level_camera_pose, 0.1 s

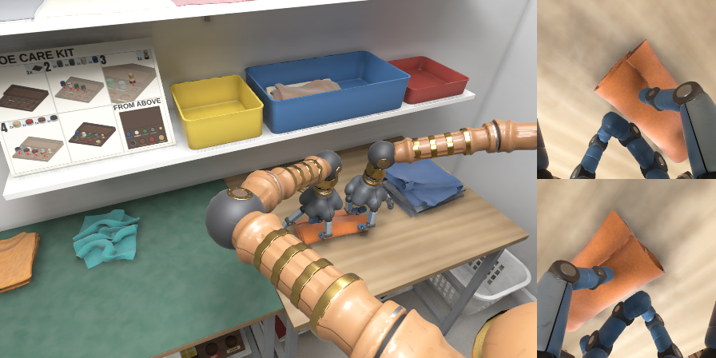R 304 852 833, -9 99 9, 33 12 -94, 55, tips 0 -37 179, 139 0 161, 0 37 179, 22 0 137. L 167 851 794, 1 99 13, -33 -12 94, 54, tips 0 37 179, 139 0 161, 0 -37 179, 22 0 137. Base. Camera 920, 0 64 77, 100 -1 0
R576713458491599509533512406055t500500500i500500500m500500500r500500500 L542713449501599513467488594054t500500500i500500500m500500500r500500500 B500500500

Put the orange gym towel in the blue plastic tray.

R576714458 L542713448501599513467488594054
